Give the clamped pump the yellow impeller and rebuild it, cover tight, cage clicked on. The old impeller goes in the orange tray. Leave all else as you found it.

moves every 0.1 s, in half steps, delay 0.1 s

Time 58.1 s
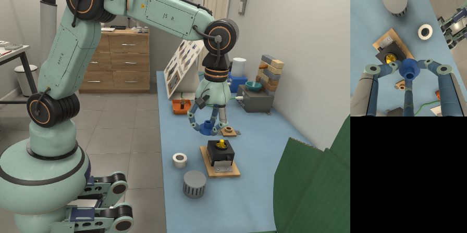C530 R532580373500600500448500586039t500475645i524515646m475514646e450506402

R539504469500496500500
R525520480
R513526491499498499500
R504526499
R500516500
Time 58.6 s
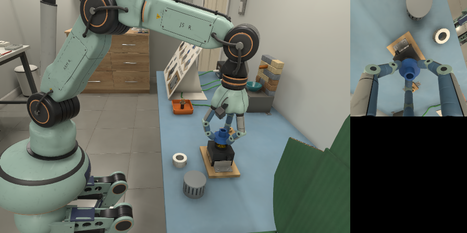C530 R538584368500600500446500584039t500475645i524515646m475514646e457511399

hold
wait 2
R500502500
R501506499
R503508497
R501510499
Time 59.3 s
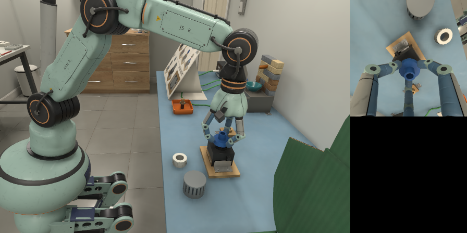C530 R538586368500600500446500584039t500475645i524515646m475514646e457511398

R500510500
R500508500
R500508500
R500510500
R500508500
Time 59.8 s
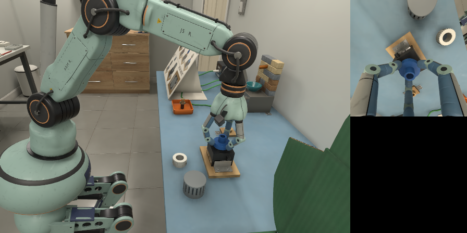C530 R538588367500600500446500584039t500475645i524515646m475514646e458511398

hold
hold
R499506501500524500500
R499506501500550500500t500528485i465477475m536481475
R499506501500576500500
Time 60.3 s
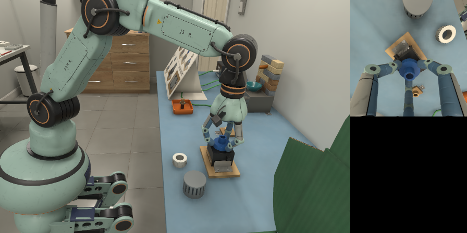C530 R538588367500600500463500593039t500475645i524515646m476515645e458511398

R500506500500598500500
R500506500500608500500
R501506501500610500500i464479476m534479477
R501506501500608500500
R501506501500608500500
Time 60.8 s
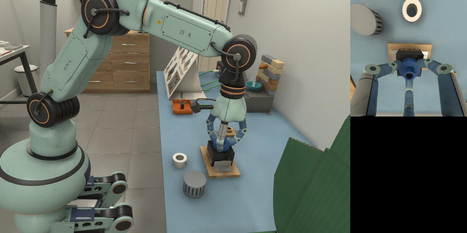C530 R538588367500600500556500583039t500474645i525513646m477515645e458511398

R501506501500610500500
R503506500500608500500
R503506500500608500500
R503506500499610499500
R503506500499610499500i463481476
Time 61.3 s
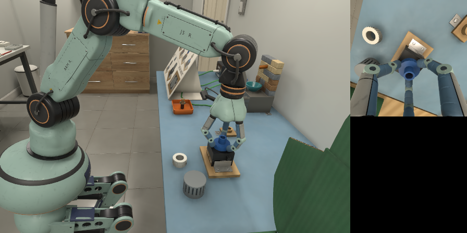C530 R538588367500600500600500495039t500474646i525513645m477514645e458511398

R503506500500610500500
R504506499500608500500
R504506499499608499500
R503506497499608499500
R503506497499610499500
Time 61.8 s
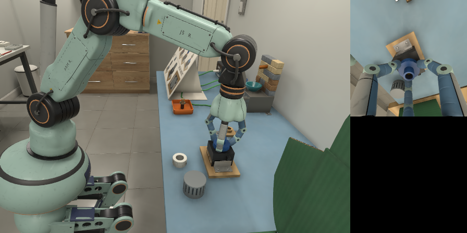C530 R538589368500600500548500412039t500474646i524514645m476513645e458511398

R503506497500612500500
R503506497500610500500
R503506497499608501500
R502506496497608500500
R502506496499594499500t500530485i466479477
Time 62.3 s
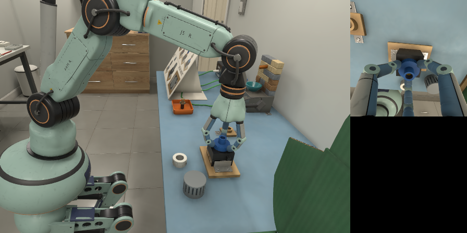C530 R538589368500600500450500414039t500474645i524515645m475513645e458512398

R502506496500578500500
R502506496500562500500
R502506496499552501500
R502506496499544501500
R502506496500540500500i464481477
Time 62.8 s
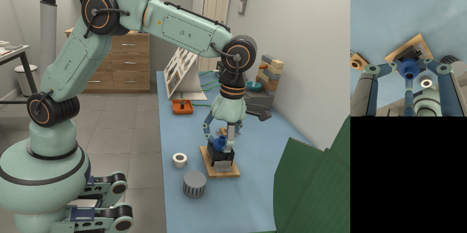C530 R538589368500600500411500454039t500474646i525513645m477515645e458512398

R500506497500536500500
R500506494500534500500i462483476m532476477
R500506494499526501500i460485476m530474478
R501500499500490500500i458488476m528472478
Rt500530484m529470477
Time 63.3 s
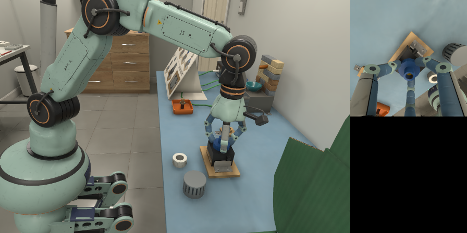C530 R538589368500600500405500469039t500474646i526510645m478519645e458511399

hold
R499502501500502500500
Ri461488476m531471475
Rt500519492i474492488m521481488
R500500503t500503499i495498499m504496499
R500498503499502501500t500498500i501501500m499501500
Rt500497500i502502500m497502500
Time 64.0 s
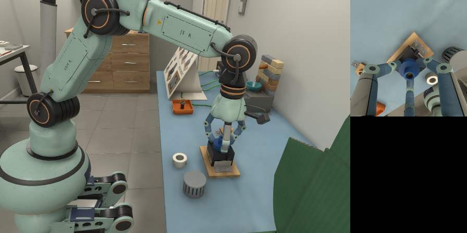C530 R538588368500600500406500467043t500472646i528511646m477519646e458511399

R500492500t500493500i504504500m494502500
R500478500t500492500i504506500m492501500
R499462501i503506500m494500500
R497448500i501503500m497499500
R487446498m499499501
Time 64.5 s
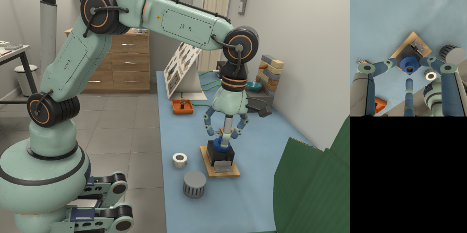C530 R538581368500600500405500468058t500463646i532518646m469520646e456511399

R463462496
R438486495
R420512493i500500501
R414534493
R417552493
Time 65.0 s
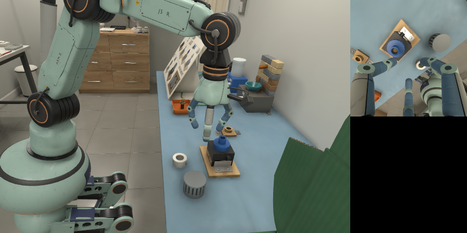C530 R521579367500600500405500468059t500463646i532518647m468519647e443502403

R429560495
R449562495
R468556497
R486542500
R494526500
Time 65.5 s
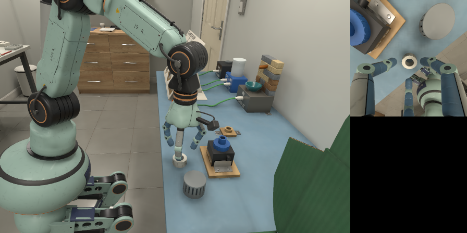C530 R509595366500600500405500468058t500463646i532518647m468519647e438499405

R499512499
R500504500
hold
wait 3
R503500500
hold
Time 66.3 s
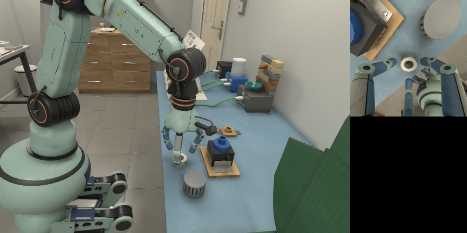C530 R509596366500600500405500468058t500463646i532518647m468519647e438500405

hold
hold
R499514499t500504501i495498500m505497500
R499526499
R499528499t500504501i495497500m505497500
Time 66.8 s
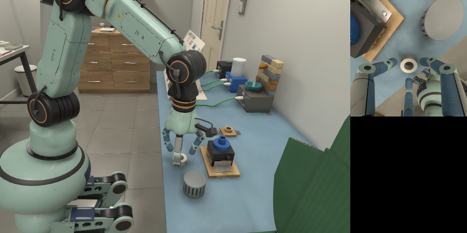C530 R509599365500600500405500468052t500466647i529517647m471517647e439500405

R500524500t500506500i495497500m505497500
R500514500t500506500i495497500m505497500
R500506500t500506500i495497500m505497500
Rt500506500i495497500m505497500
Rt500503500i498499500m505496500
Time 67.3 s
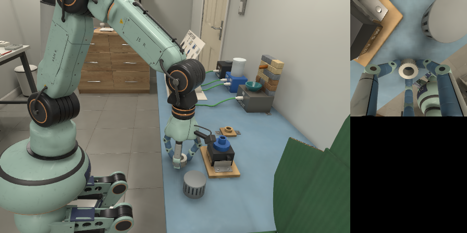C530 R509603365500600500405500468037t500474648i523513647m478514647e441501404

Rt500506498i492496497m507495497
Rt500512495i485491493m514491493
Rt500517492i479488489m520488489
hold
Rt500515493
R500498500
R501486499
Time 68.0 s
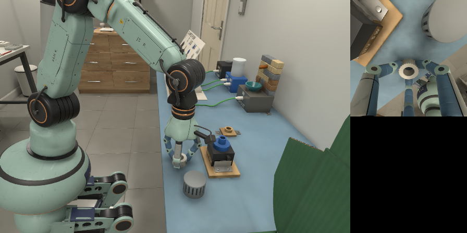C530 R509603365500600500405500468034t500475646i522513647m479513647e441501404

R504468499
R513448502
R525430504
R545426504
R562432505
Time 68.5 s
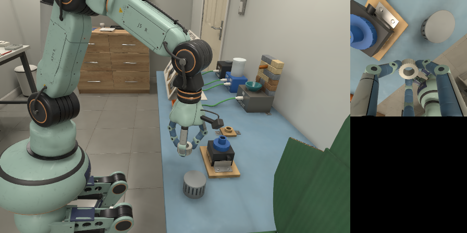C530 R514588366500600500405500468034t500475646i522513647m479513647e440500405

R575444507
R579458506
R576474505
R566488504
R548502504
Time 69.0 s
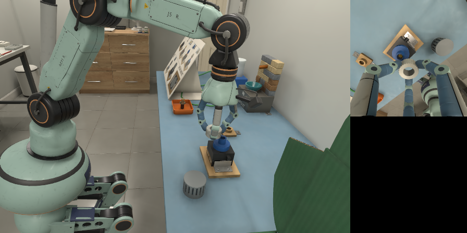C530 R534577367499600500405499468034t500475646i522513647m479513647e453508400

R527512502
R511508500
hold
R501500501
hold
hold
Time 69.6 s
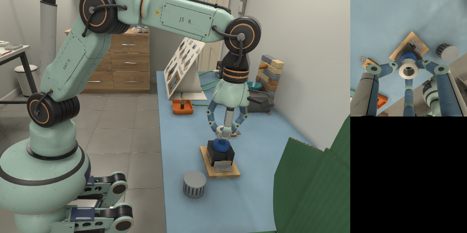C530 R538579368500600500405500468034t500475646i522513647m479513647e456511399

R500502500
R500506500
R500510500
R500510500
R500510500
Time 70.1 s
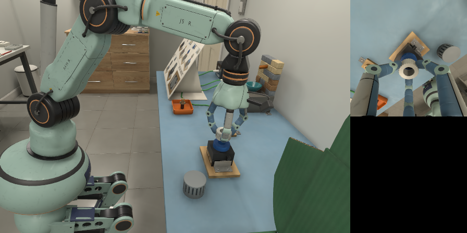C530 R538580368500600500405500468034t500475646i522513647m479513647e457511399

R500510500
R500510500
R500510500
R500510500
R500510500
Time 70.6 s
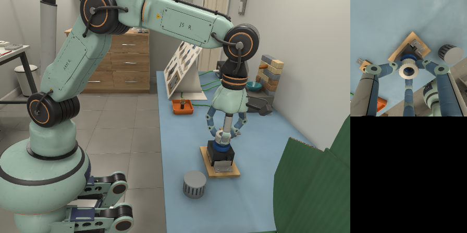C530 R538583368500600500405500468034t500475646i522513647m479513647e457511399

R500510500
R500510500
hold
R500500500
hold
hold
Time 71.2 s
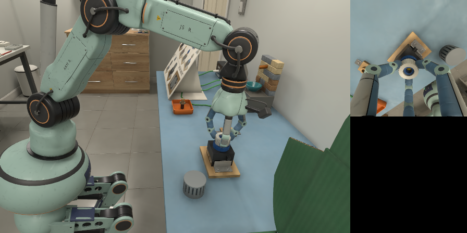C530 R538585368500600500405500468034t500475646i522512647m479513647e457511399

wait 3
Rt500514495i481490491m519490490
R500500500t500507498i491495496m509495496
R500498500t500499500i500500501m500500501
Rt500498500i502501500m498501500
R500494500t500496500i503502500m497502500
R500482500t500489499i510506499m489506499
R499468499t500483499i516509499m483509499
R496452496t500487500i512507500m487507500
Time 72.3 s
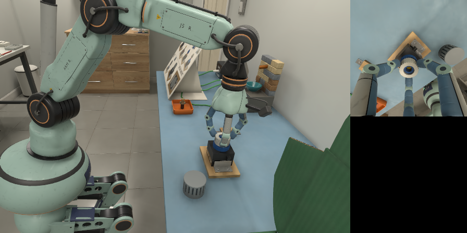C530 R538582368500600500405500468051t500465646i529516647m472517647e456511399

R492446491
R481464474
R468494456
R457520442
R449534433
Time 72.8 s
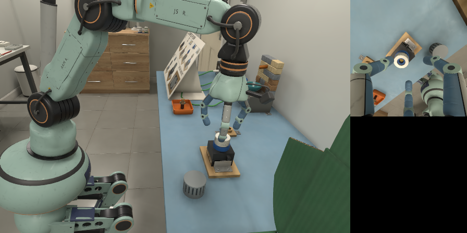C530 R533574360500600500405500468073t500456647i538522647m462522647e452508397

R446540430
R447544432
R455546443
R469546458
R484540477
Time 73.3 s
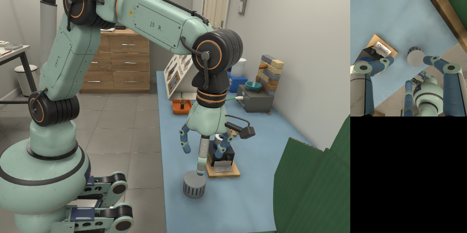C530 R519586343500600500405500468073t500456647i538522647m462522647e449506393

R492532488
R497516497
R499504501
hold
R500500500
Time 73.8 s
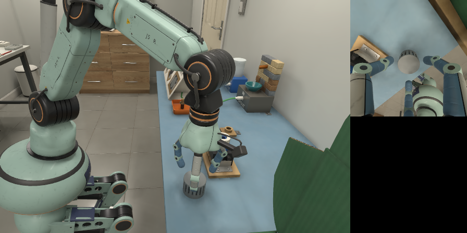C530 R517591341500600500405500468073t500456647i538522647m462522647e450507392

R501502499t500505500i495498500m504497500
R500510500
R500520500t500505500i495497500m505497500
R500528500t500505500i496497500m505497500
R500534500t500505500i495497500m505497500
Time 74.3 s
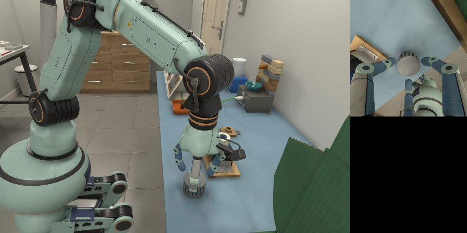C530 R517595341500600500405500468061t500462647i533519647m467519647e450507391

R500530500t500505500i495497500m505497500
R500522500t500505500i495497500m505497500
Rt500501500i499499500m501499500
R500504500t500512496i483490493m517491493
Rt500525490i468482483m532482483
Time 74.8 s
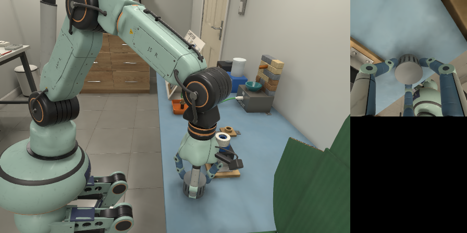C530 R517600341500600500405500468051t500466646i529517647m471517647e452508391

Rt500534483i459477472m541477472
Ri460477474m540477474
R501498501t500532484
R507484507i460477474
R512468516
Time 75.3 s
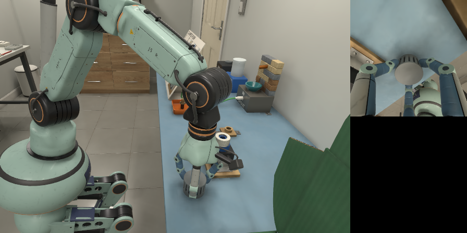C530 R518599341500600500405500468049t500468645i528516646m472517646e452508391

R523446531
R532428544
R539418551
R543418555
R546424558
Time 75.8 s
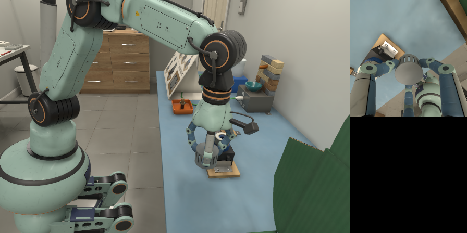C530 R527580353500600499405500468049t500469645i528516646m472517646e451507396

R546432561
R545454557
R538484549
R524522532
R512550516
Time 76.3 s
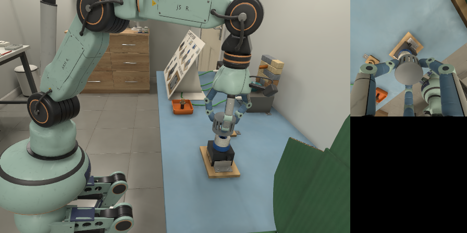C530 R537572367500600499405499468049t500469645i528516646m472517646e456510398

R505550506
R501536501
R500518500
hold
hold
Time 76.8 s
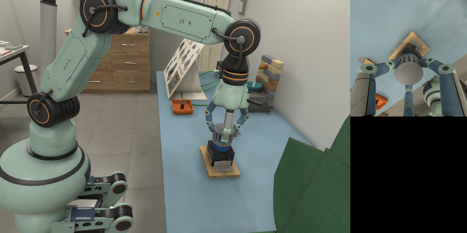C530 R538580368500600500405500468049t500469645i528516646m472517646e457511399

hold
R500502500t500531485i460478473
R501506499
R501510499
R500512500
R500512500
R500510500
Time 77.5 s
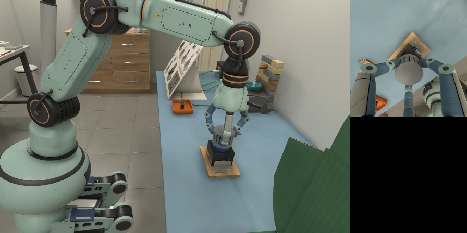C530 R538582368500600500405500468049t500469645i528516646m472517646e457511399

R500510500
R500510500
R500512500
R499512501
R499512501
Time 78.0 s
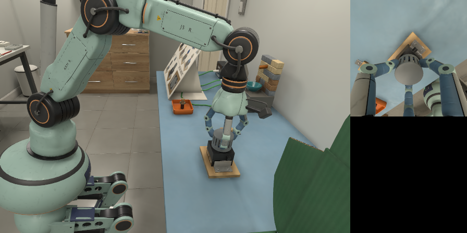C530 R538585368500600500405500468049t500469645i528516646m472517646e457511399

R500514500
R500518500
R500522500
R500524500i461477475
R501502499500500500500
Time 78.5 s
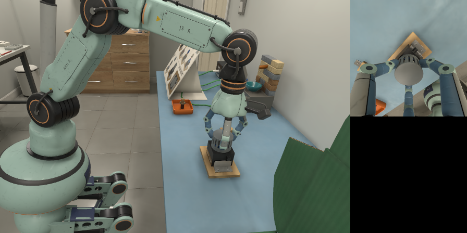C530 R538586368501600500405500468048t500469645i528516645m472516645e457511399

hold
hold
hold
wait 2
R500498500501500501500
R500496500
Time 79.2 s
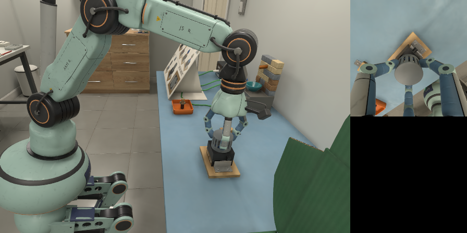C530 R538585368500600500405500468048t500468645i528516646m472516646e457511399

R500496500
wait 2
R500498500t500517494i478487490m522487490
R500496500t500499500i499500500m501500500
R500486500t500498500i502501500m498501500
R500470500t500496500i503502500m497502500
R500446500t500490500i509505500m492505500
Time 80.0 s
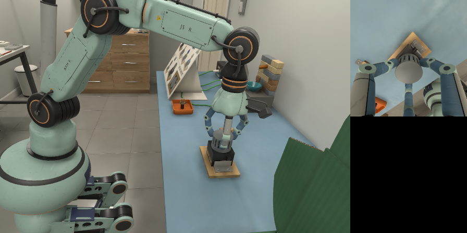C530 R538582368500600500405500468055t500465646i531518646m469518646e457511398

R500432500t500475500i521512499m479512499
R500432500t500468501i528516500m472516500
R500440500t500465500i531518500m469518500
R500456500t500479501i522513500m478512500
R500472500
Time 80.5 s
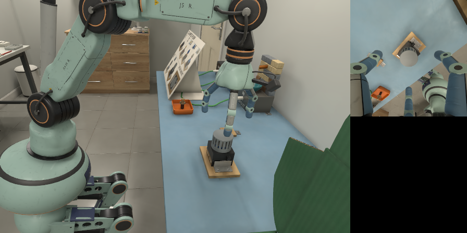C530 R538565368500600500405500468140t500422647i568539647m433539647e456511398

R500484500t500494500
R500496500t500496499
Rt500499499
hold
hold
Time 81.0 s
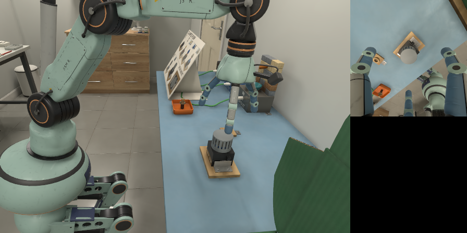C530 R538563368500600500405500468142t500418647i571541647m429541647e457511398

hold
hold
hold
hold
hold
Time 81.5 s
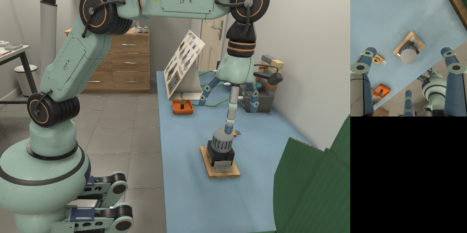C530 R538564368500600500405500468142t500418646i571541647m429541647e457511397

hold
hold
hold
hold
hold
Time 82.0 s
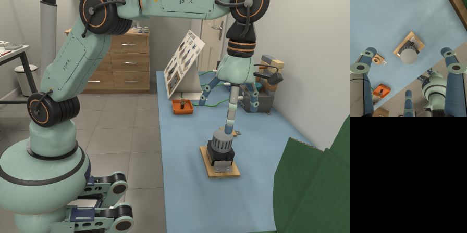C530 R538564368500600500405500468142t500418646i571541647m429541647e457511397

done
